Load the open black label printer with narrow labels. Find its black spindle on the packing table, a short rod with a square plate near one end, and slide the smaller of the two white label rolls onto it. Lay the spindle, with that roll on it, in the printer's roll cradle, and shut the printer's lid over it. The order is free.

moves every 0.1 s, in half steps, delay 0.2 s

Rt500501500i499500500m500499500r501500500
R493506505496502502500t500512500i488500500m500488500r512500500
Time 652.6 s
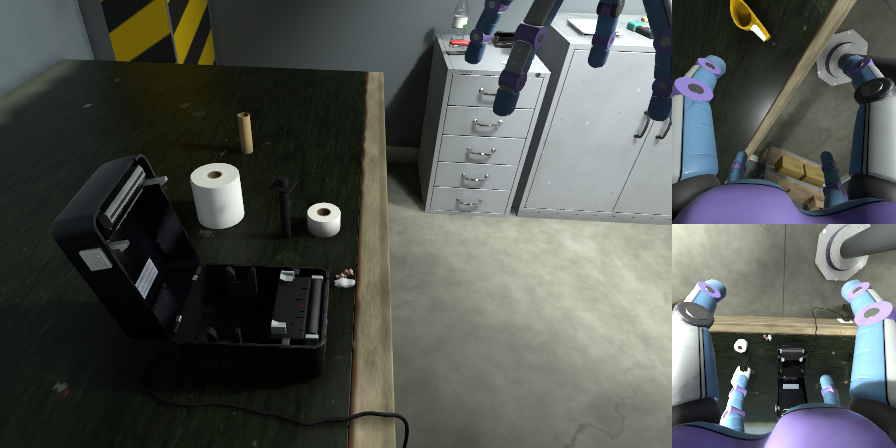C537 R564545379500600500427500431195t500390679i609500679m500609679r391500679 L490551174500600500530500595195t500610679i610500679m500390679r390500679

R480514514489506504500
R468522522482510506500t500510499i489500499m500489499r511500499
R458530527477514509500t500506499i490500499m500490499r510500499
R454538529472518511500t500505500i489500500m500489500r511500500
R452542532471520512500t500505500i488500500m500488500r512500500
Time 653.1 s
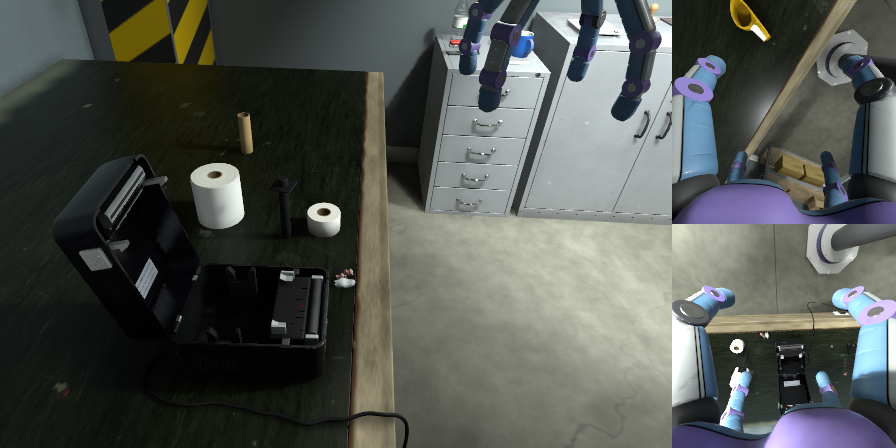C537 R558550383495599488423489437169t500405679i593500679m500593679r407500679 L490551174500600500530500595195t500610679i610500679m500390679r390500679

R448544530471522515500t500507500i487500500m500487500r513500500
R451544527471522515500t500508500i488500500m500488500r512500500
R452546525471522515500t500509500i488500500m500488500r512500500
R454544524473524516500t500509500i488500500m500488500r512500500
R455544522474524518500t500509500i488500500m500488500r512500500
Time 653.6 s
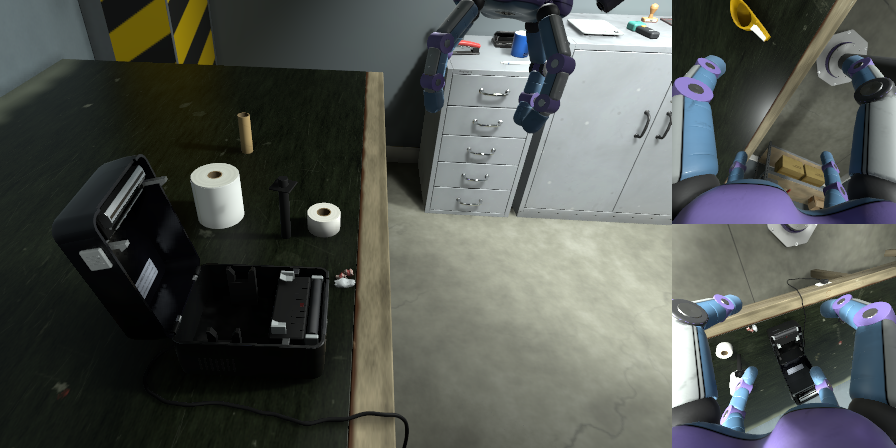C537 R544562390477590462415463463136t500418679i573500679m500573679r427500679 L490551174500600500530500595195t500610679i610500679m500390679r390500679

R458542519474524518500t500510500i488500500m500488500r512500500
R459540518474524515500t500510500i488500500m500488500r512500500
R460538516474526515500t500511500i488500500m500488500r512500500
R460536516476526516500t500512500i488500500m500488500r512500500
R463534513476526516500t500512500i488500500m500488500r512500500
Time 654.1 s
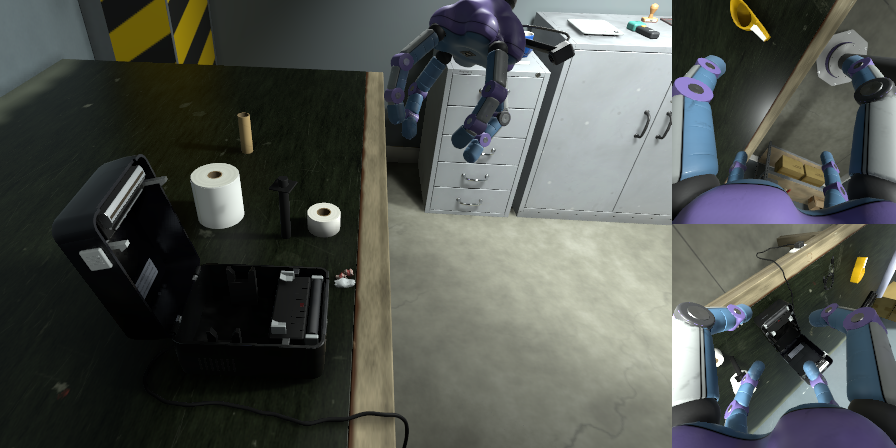C537 R533572395458576450416447490105t500432679i556500679m500556679r444500679 L490551174500600500530500595195t500610679i610500679m500390679r390500679

R464532514476526516500t500512500i490500500m500490500r510500500
R467530514476528516500t500512500i495500500m500495500r505500500
R470528514477528515500t500512500i497500500m500497500r503500500
R470524511477528515500t500502500i494500499m500494499r506500499
R471522512477528515500t500511496i480500493m500480493r520500493
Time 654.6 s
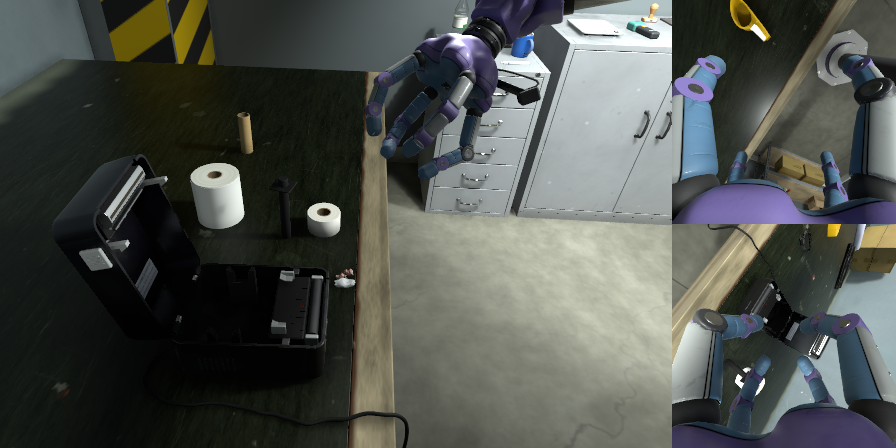C537 R523580399434555449427437526071t500453679i543500679m500544679r457500679 L491551174500600500530500595195t500610679i610500679m500390679r390500679

R476522513477528515500t500505499i494500498m500494498r506500498
R476520513477528512500t500514496i486500494m500486494r514500494
R477516512477530512500t500498502i511500504m500511504r489500504
R478516513477530512500
R483516517475530511500
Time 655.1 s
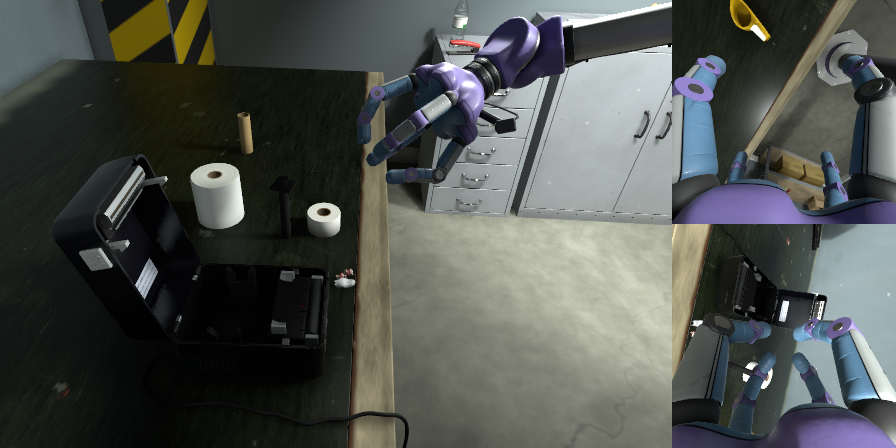C537 R517584402418538457443438554047t500463676i530500675m500530675r470500675 L490551174500600500530500595195t500610679i610500679m500390679r390500679

R484516518477530509500t500498501
R486514520478530507500
R489516519476530506500i501500500m500501500r499500500
R490516521475530505500
R492516519475530505500
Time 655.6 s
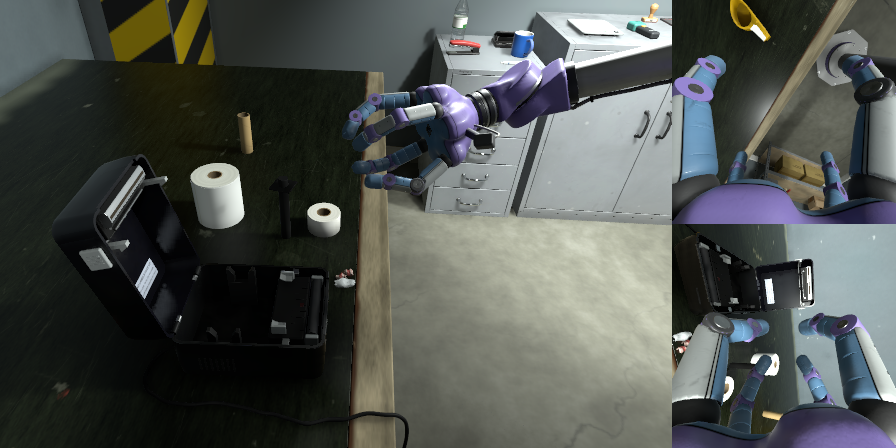C537 R512588409405523477468452582065t500457679i542500679m500542679r458500679 L491551174500600500530500595195t500610679i610500679m500390679r390500679

R492516519475530505500
R493516520473528504500
R495516522472528502500
R496518520473528501500
R496520520473526498500
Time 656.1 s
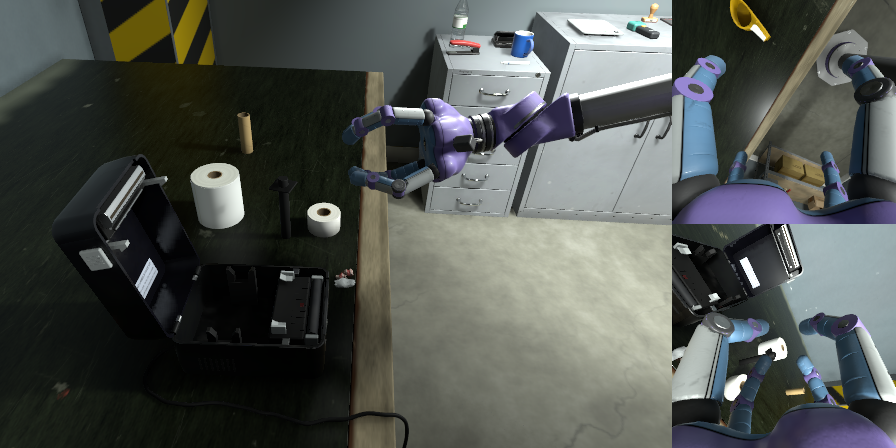C537 R510592415401517498493474596066t500457679i542500679m500542679r458500679 L491551174500600500530500595195t500610679i610500679m500390679r390500679

R496520520470526498500
R495520522470526498500
R496524520470524498500
R494524519469522497500
R493526518470520495500
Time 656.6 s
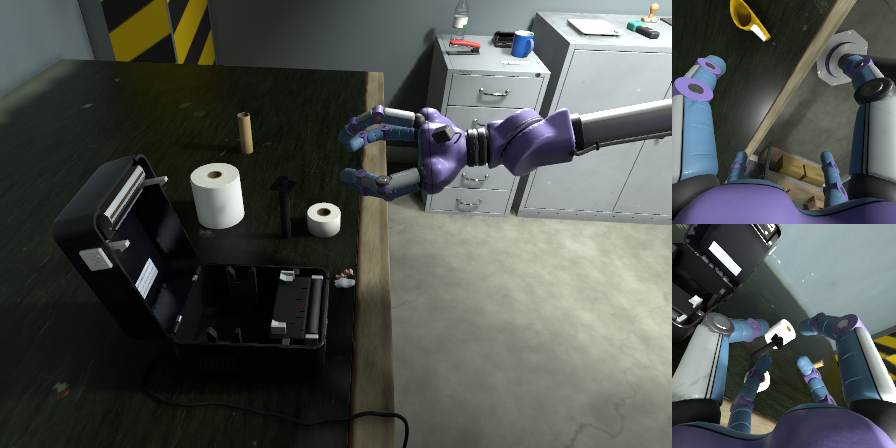C537 R509598421403521515515501599066t500457679i542500679m500542679r458500679 L491551174500600500530500595195t500610679i610500679m500390679r390500679

R493522518470518495500
R492524519467516496500
R489526519465514494500
R486526517464512496500
R484526518464512496500
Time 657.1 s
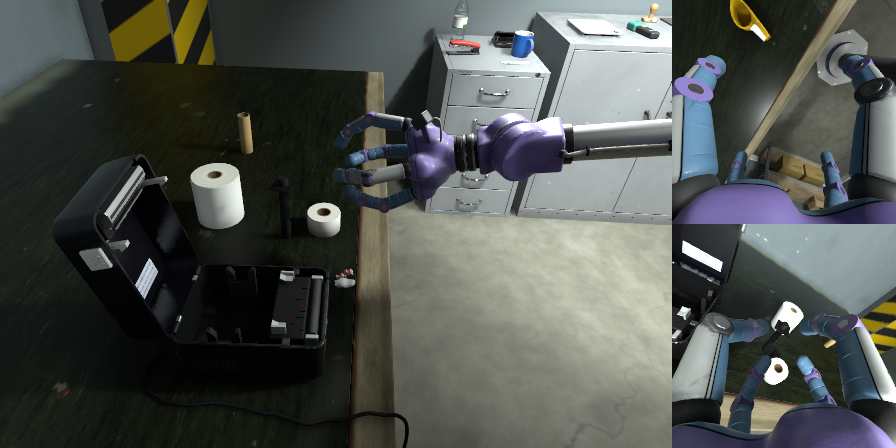C537 R508605425407530521530526592066t500457679i542500679m500542679r458500679 L491551174500600500530500595195t500610679i610500679m500390679r390500679

R485524521463510497500
R483524520463508497500
R483520520466506497500
R484516518470504498500
R487512515476504501500
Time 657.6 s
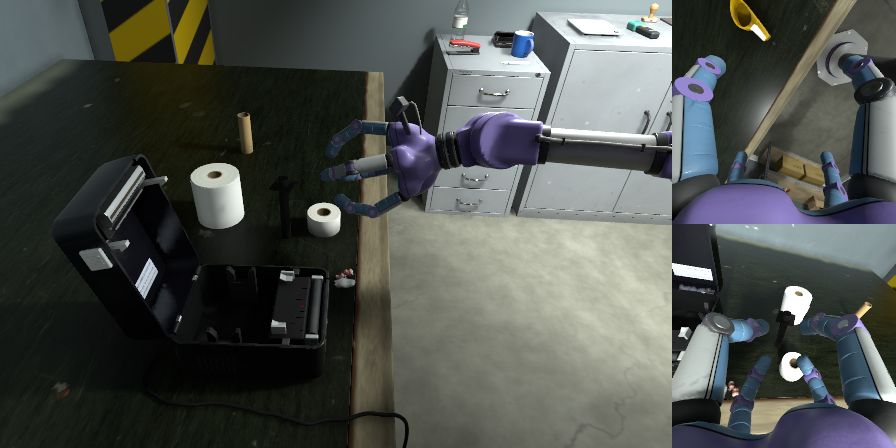C537 R503612431410540516538556574066t500457679i542500679m500542679r458500679 L491551174500600500530500595195t500610679i610500679m500390679r390500679

R491510511483502501500
R495506506489502501500
hold
hold
hold
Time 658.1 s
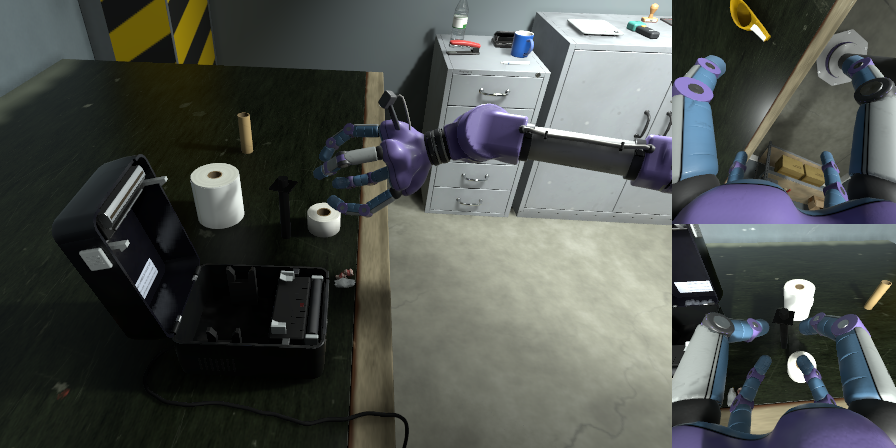C537 R501613432409541513538565566066t500457679i542500679m500542679r458500679 L491551174500600500530500595195t500610679i610500679m500390679r390500679

R487508502502500507500
R476516503503500515500
R468522504503500521500
R465524504503500524500
R459524505504500527500
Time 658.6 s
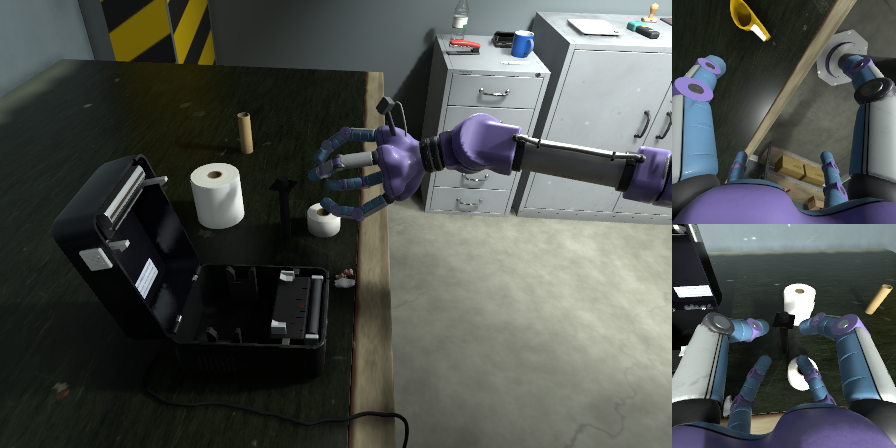C537 R496616433405530513530568567066t500457679i542500679m500542679r458500679 L491551174500600500530500595195t500610679i610500679m500390679r390500679

R455524506505500525500
R452520507503502521500
R451514505503502518500t500505500i495500500m500495500r505500500
R456508505502502513500
R468506504502500510500t500505500i495500500m500495500r505500500
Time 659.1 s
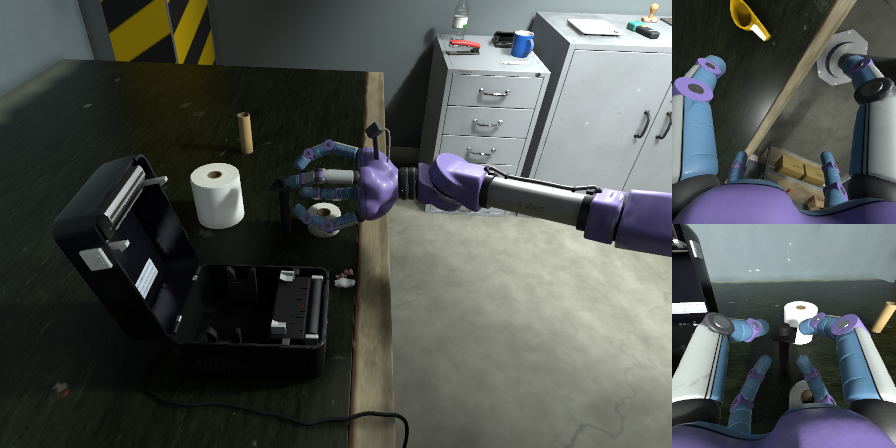C537 R483621434401510513516571569061t500460679i540500679m500540679r460500679 L491551174500600500530500595195t500610679i610500679m500390679r390500679

R483504501t500502499i496500499m500496499r504500499
R494502500t500509497i486500495m500486495r514500495
Rt500504499i494500498m500494498r506500498
Rt500508497i488500495m500488495r512500495
Rt500505502i497500503m500497503r503500503
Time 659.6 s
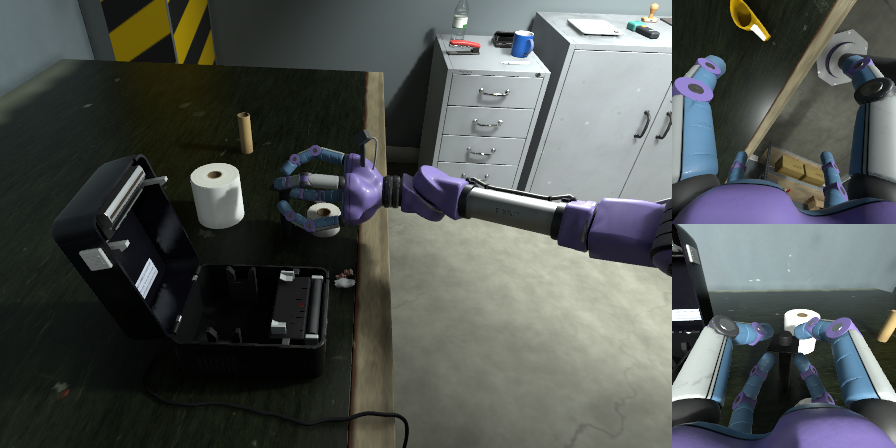C537 R480621435401507513514570569041t500468677i529500676m500529676r471500676 L491551174500600500530500595195t500610679i610500679m500390679r390500679

Rt500507502i495500503m500495503r505500503
Rt500507502i495500503m500495503r505500503
Rt500511501i490500501m500490501r510500501
Rt500504497i493500496m500493496r507500496
Rt500509492i484500488m500484489r515500489
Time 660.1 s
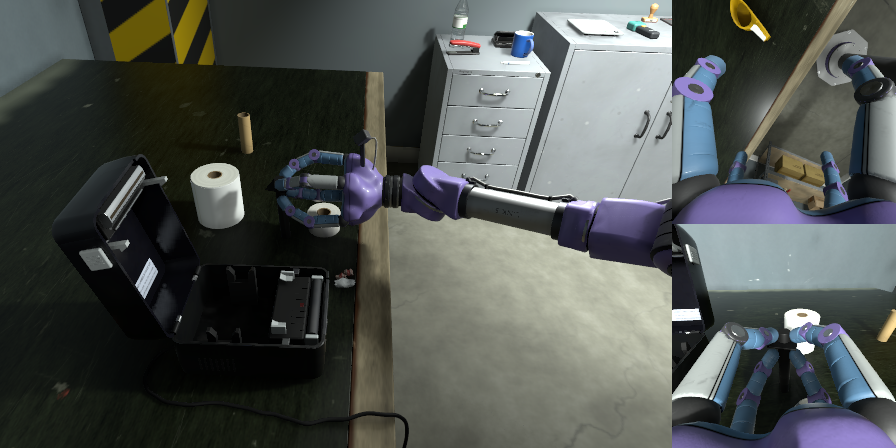C537 R480621435401507513514570569025t500478679i523500680m500522679r478500679 L491551174500600500530500595195t500610679i610500679m500390679r390500679

Rt500510491i481500486m499482487r517501487
Ri483499489m498484490
Rt500510495i481498489m495484490r517504490
Rt500511493i478497486m495481488r518505489
Rt500513492i475497484m495479486r520506487
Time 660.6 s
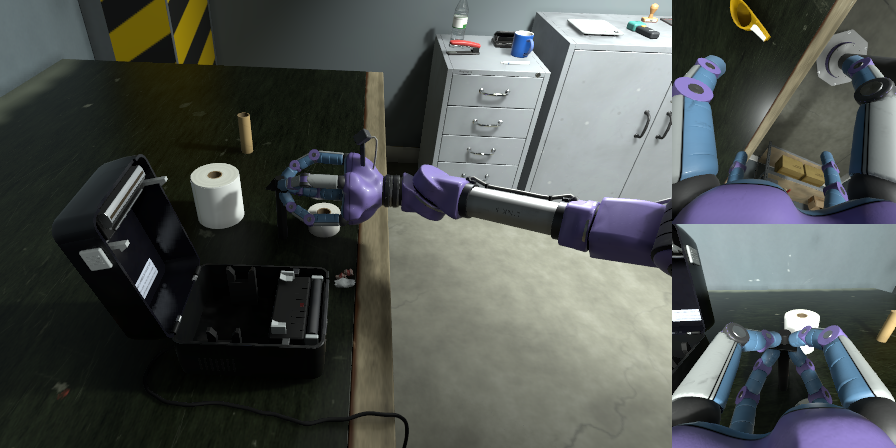C537 R480621435401507514514570570016t500481675i520503676m505517675r484494674 L491551174500600500530500595195t500610679i610500679m500390679r390500679

hold
Ri477496485m496480487r519504488
Rt500506496i485496490m496489492r511504493
Rt500494501i501496498m496505500r494504501
Rt500485504i513496502m496516504r483504505
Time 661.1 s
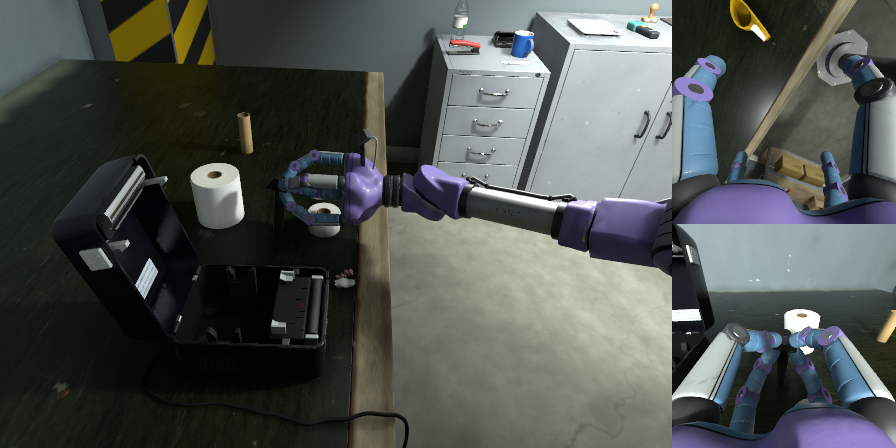C537 R480621435401507514514570570015t500482675i520504676m505516674r485493673 L491551174500600500530500595195t500610679i610500679m500390679r390500679

Rt500484505i515496504m496519506r481504506
Rm498514504r486504504
Rt500497501i505500502m499506502
Ri501500500m499501500r499502500
hold
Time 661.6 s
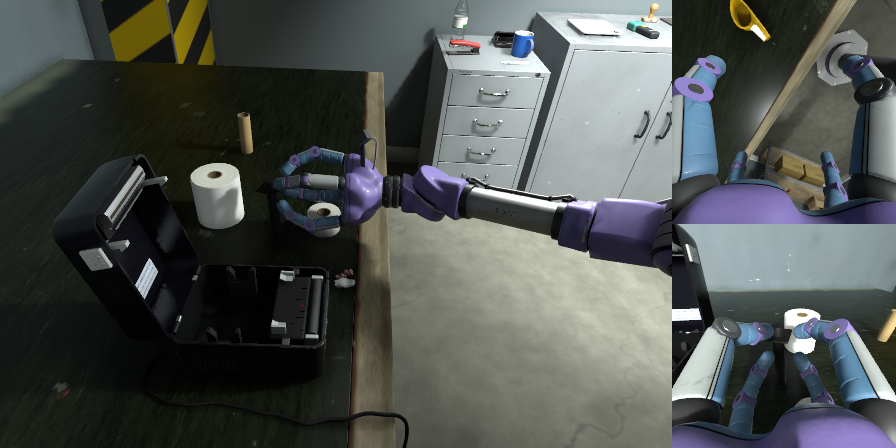C537 R480621435401507513514571569049t500465679i534500679m500534679r466499679 L491551174500600500530500595195t500610679i610500679m500390679r390500679

hold
hold
hold
hold
hold
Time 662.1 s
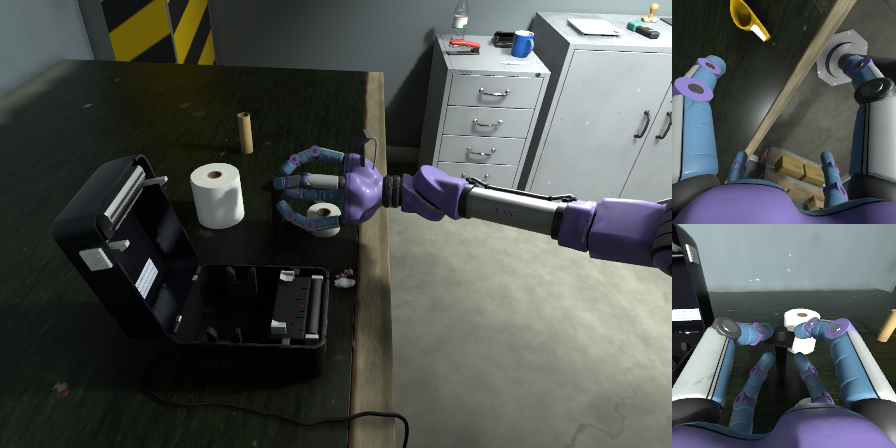C537 R480621435401507513514571569048t500466679i534500679m500534679r466500679 L491551174500600500530500595195t500610679i610500679m500390679r390500679

hold
hold
hold
hold
hold
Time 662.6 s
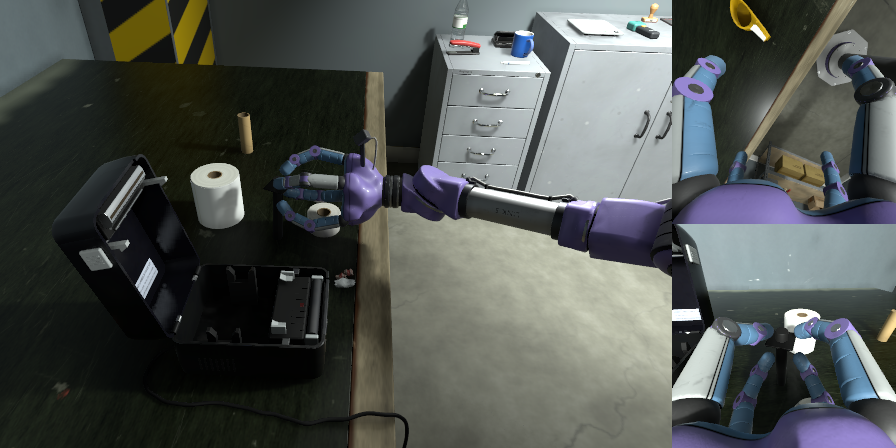C537 R480621435401507513514571569048t500466679i534500679m500534679r466500679 L491551174500600500530500595195t500610679i610500679m500390679r390500679

hold
hold
hold
hold
hold
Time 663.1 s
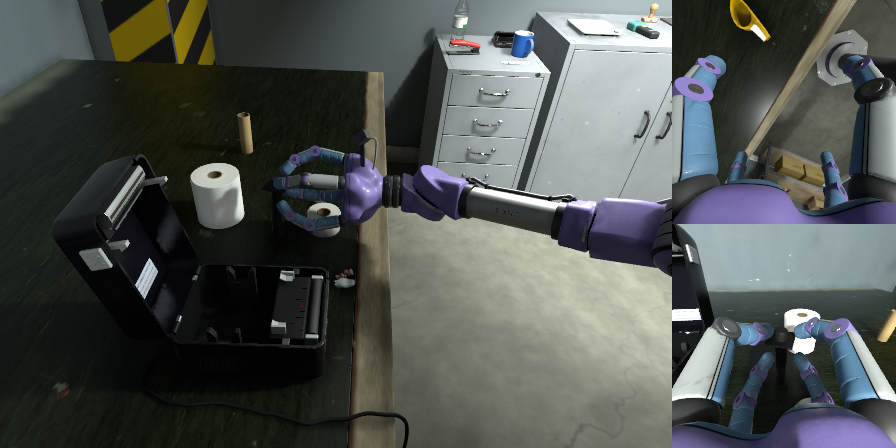C537 R480621435401507513514571569048t500466679i534500679m500534679r466500679 L491551174500600500530500595195t500610679i610500679m500390679r390500679

hold
hold
hold
hold
hold
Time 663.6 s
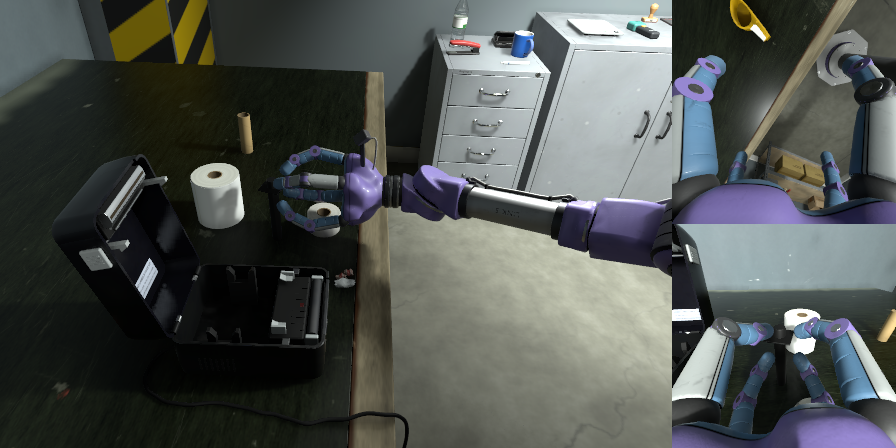C537 R480621435401507513514571569048t500466679i534500679m500534679r466500679 L491551174500600500530500595195t500610679i610500679m500390679r390500679

hold
hold
hold
hold
hold
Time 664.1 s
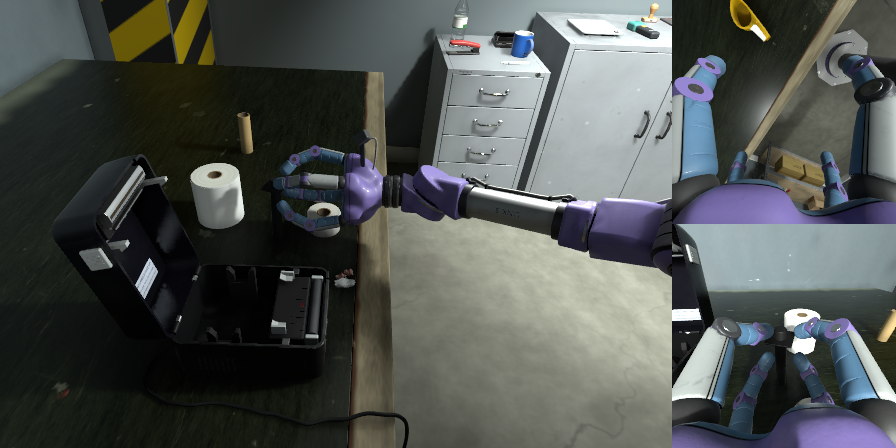C537 R480621435401507513514571569048t500466679i534500679m500534679r466500679 L491551174500600500530500595195t500610679i610500679m500390679r390500679

hold
hold
hold
hold
hold
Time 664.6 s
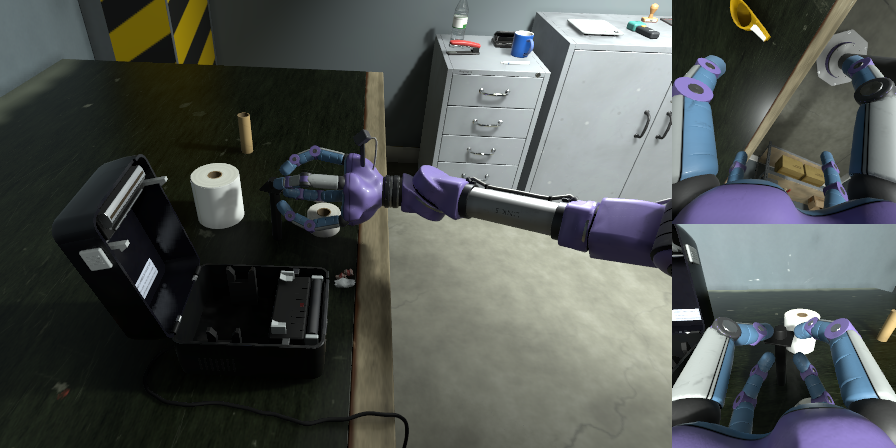C537 R480621435401507513514571569048t500466679i534500679m500534679r466500679 L491551174500600500530500595195t500610679i610500679m500390679r390500679

hold
hold
hold
R488500498
R477498496
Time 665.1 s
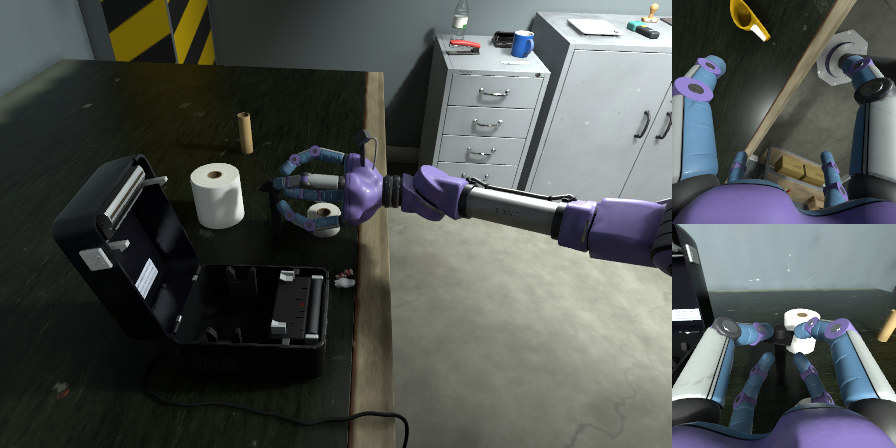C537 R480621435401507513514571569048t500466679i534500679m500534679r466500679 L491551174500600500530500595195t500610679i610500679m500390679r390500679

R473498495
R478500495
R487500497
hold
hold
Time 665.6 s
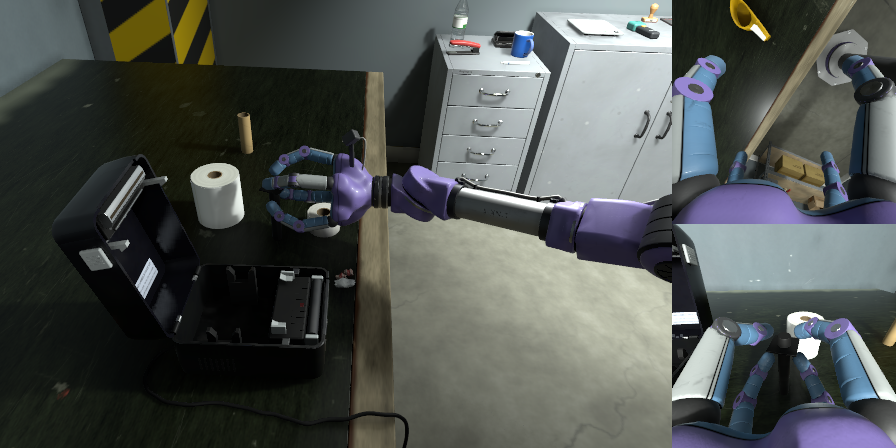C537 R475621434401507513514571569048t500466679i534500679m500534679r466500679 L491551174500600500530500595195t500610679i610500679m500390679r390500679

Rt500507500i494500500m500495500r506500500
Rt500513500i488500500m500489500r512500500
Rt500513500i488500500m500488500r512500500
Rt500512500i487500500m500488500r513500500
Rt500505497i493500496m500494497r505500497
Rt500512491i482499488m499483489r516501489
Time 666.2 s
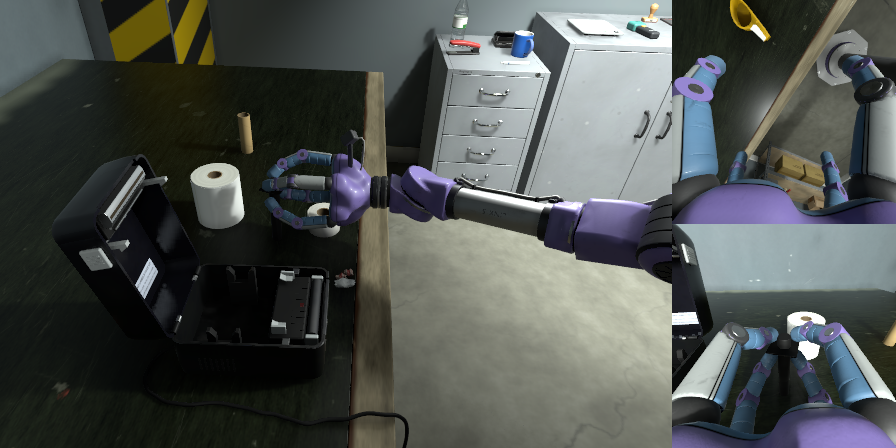C537 R474621434401507513514571569030t500477680i525500680m500526680r475499680 L491551174500600500530500595195t500610679i610500679m500390679r390500679

Rt500519486i471498480m498472481r526502481
Rt500519488i473497482m497472482r527503482
Rt500516490i475495484m496475484r523505485
Ri480495487m494480486r519507488
Rt500512493i481494488m494480487r518508489
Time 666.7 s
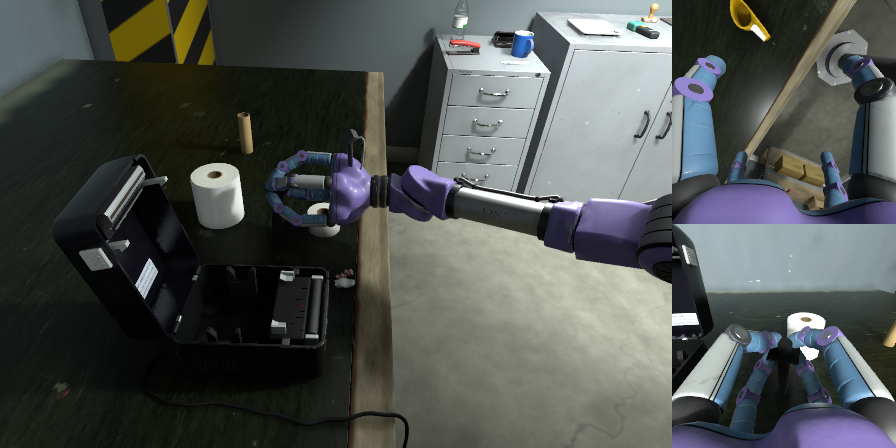C537 R474620434401506513514570570011t500485674i516503674m503516674r485496673 L491551174500600500530500595195t500610679i610500679m500390679r390500679

hold
hold
R509488502i481493488m493480487r518509488
R517468504498496499500
R523448507500492497500
R529438509501490498500i485496491m497483489r516503490
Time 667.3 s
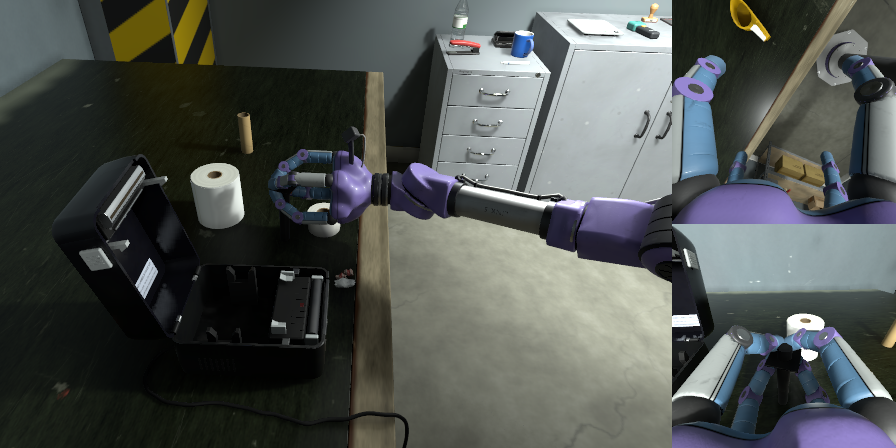C537 R477616434401507512513571569006t500488673i511500672m500513673r487501672 L491551174500600500530500595195t500610679i610500679m500390679r390500679

R543446511500488500500
R555462513500486500500
R558482515500484500500
R554496514500486500500
R542502512500488500500
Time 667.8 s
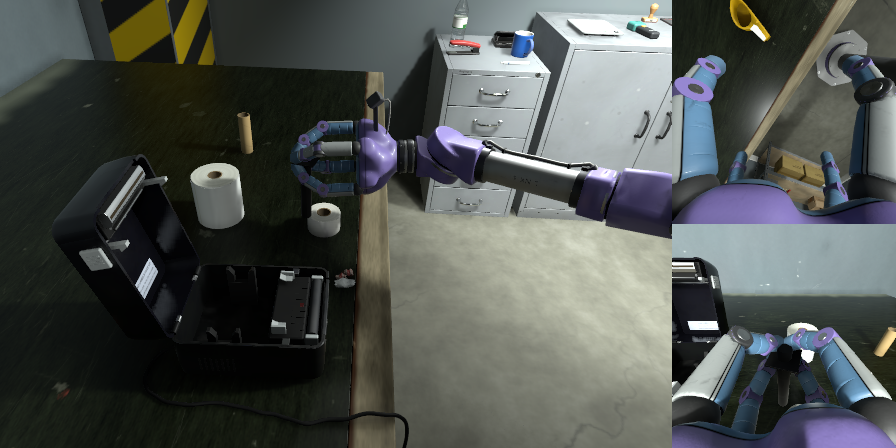C537 R488606437400508502507570571006t500488673i511500672m499513673r487501672 L491551174500600500530500595195t500610679i610500679m500390679r390500679

R530502507500492500500
R515502504500496500500
hold
R500500500
hold
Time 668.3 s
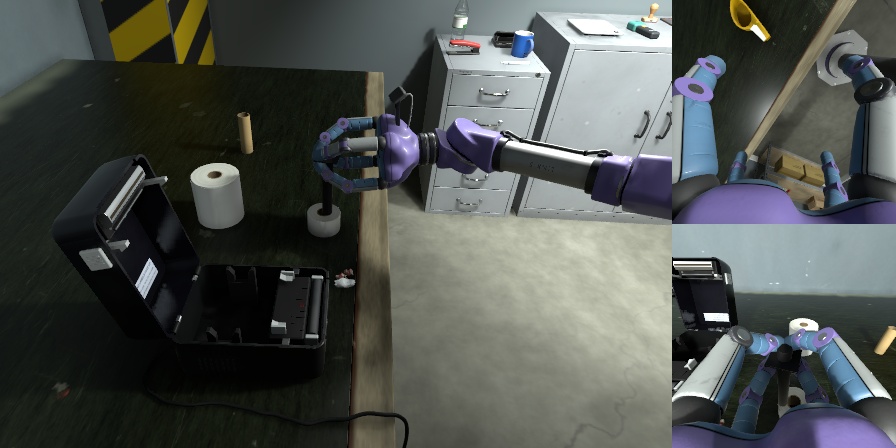C537 R495606438400508496503570571006t500488673i511500672m499513673r487501672 L491551174500600500530500595195t500610679i610500679m500390679r390500679

R500500503
R494500519502500501500t500509495i486496491m498482488r517502490
R490504533503500503500
R491514526
R495524512
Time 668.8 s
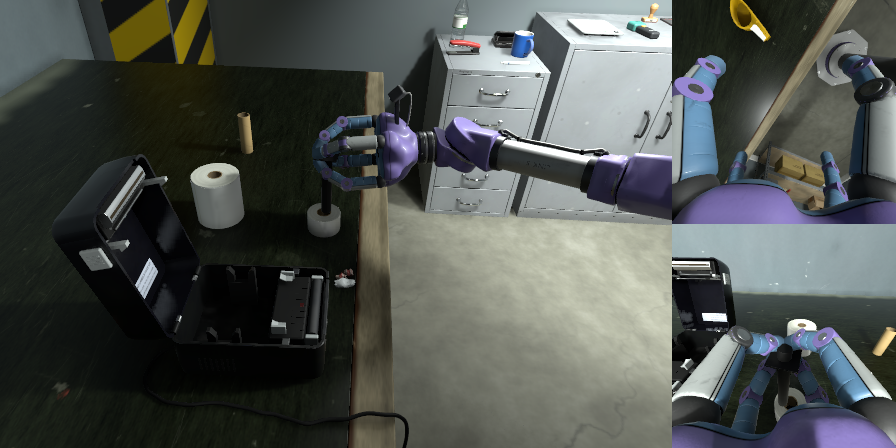C537 R494607443400507495502570572006t500488673i511500672m500513673r488501673 L490551174500600500530500595195t500610679i610500679m500390679r390500679

R499532504
R499538502
R500544500
R500544500501500498500
R500528497506500500500i486496492m497482488r517501489
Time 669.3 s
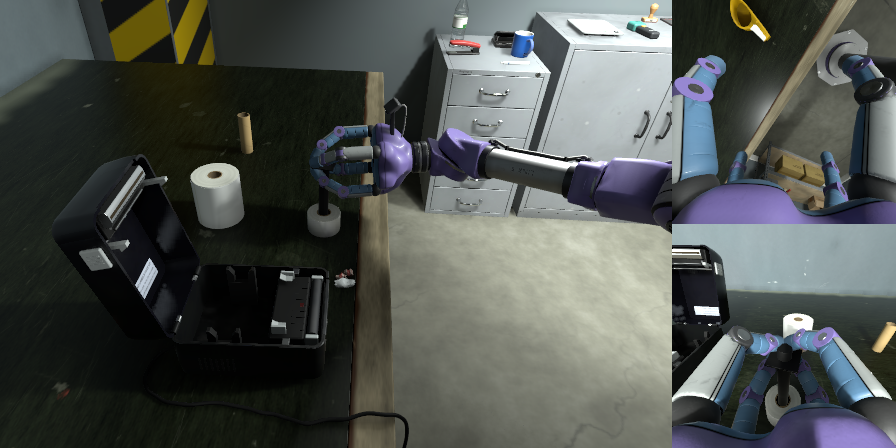C537 R493615444400507495502569572006t500488673i511500672m500513673r488501673 L491551174500600500530500595195t500610679i610500679m500390679r390500679

R499508492511500499500
R501498490516500500500
R502498488517500501500
R502502488520500501500
R502502486524500502500
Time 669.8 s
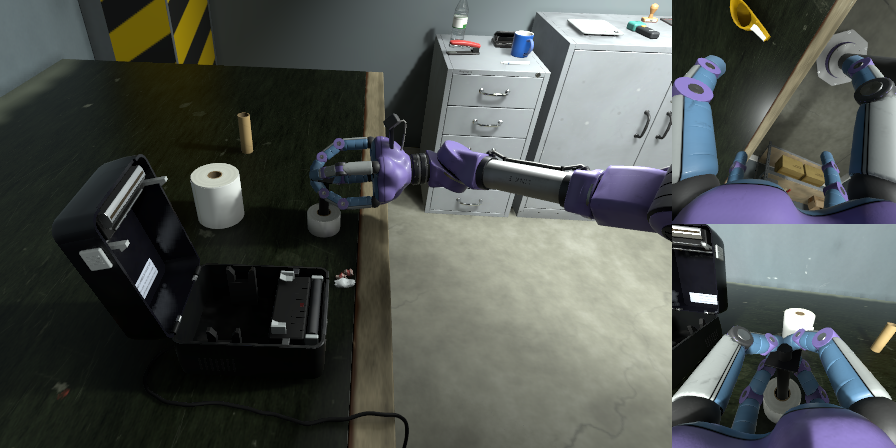C537 R493619441400507496501560580006t500488673i511500673m499513673r488500673 L490551174500600500530500595195t500610679i610500679m500390679r390500679

R500504484528498501500
R500506484528496501500
R500506487528490498500
R502508488528486495500
R501508493526484494500
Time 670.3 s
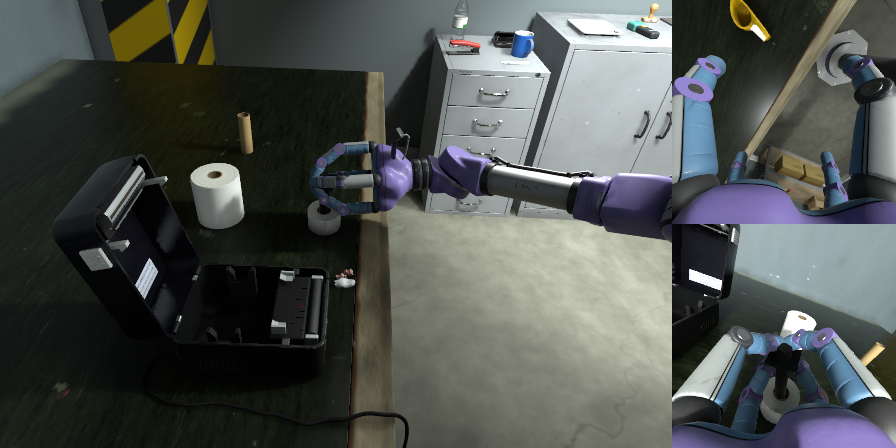C537 R493620437401509493497538592005t500488673i511500673m498513672r488499673 L491551174500600500530500595195t500610679i610500679m500390679r390500679

R502512494526484494500t500510494m499484489r517502489
R501512496526484494500
R500514494528484492500
R498514496528486492500
R498514499528486489500
